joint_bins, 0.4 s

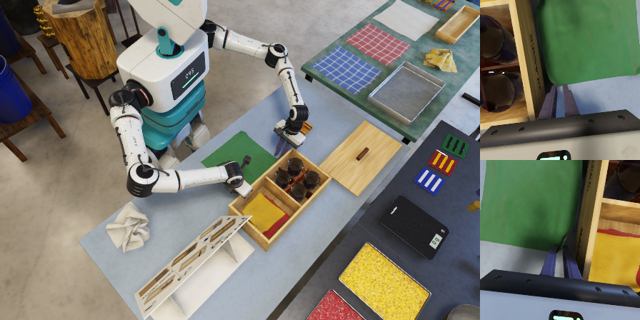R joints 92 41 -112 96 -81 58 -27, 473 -149 24, 0 25 -97, 98 -20 -5, 16. L joints 78 25 -89 72 93 -79 -58, 527 105 25, -9 -19 -98, -97 23 5, 16. Torso joints 373. Base. Camera 757 -686 1211, -26 48 -84, 85 53 4

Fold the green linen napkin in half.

139 125 128 133 125 140 139 31 135 130 129 136 125 123 137 31 128 128 128 128
